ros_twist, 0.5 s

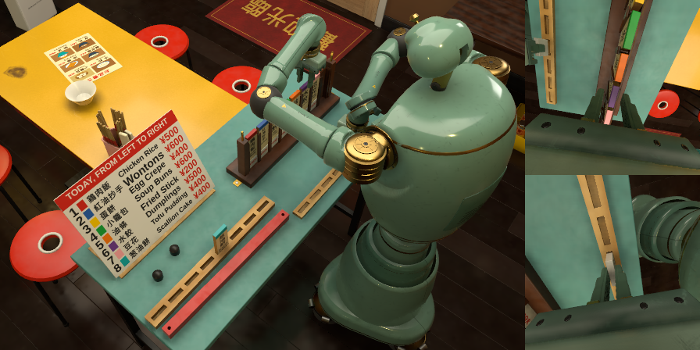R 278 30 861, 0 0 -100, -97 -23 0, 11. L 505 52 1011, 0 1 -100, 97 23 0, 31. Base. Camera -372 894 2119, 47 -36 -80, -60 -80 1

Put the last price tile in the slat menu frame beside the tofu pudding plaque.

right_twist: {linear: {x: 0.025, y: -0.003, z: 0.067}, angular: {x: 0.00, y: 0.00, z: 0.00}}
right_gripper: {position: 0.000}
left_twist: {linear: {x: -0.137, y: 0.165, z: 0.013}, angular: {x: 0.00, y: 0.00, z: 0.00}}
left_gripper: {position: 0.031}
cmd_vel: {linear: {x: 0.000, y: 0.000}, angular: {z: 0.000}}
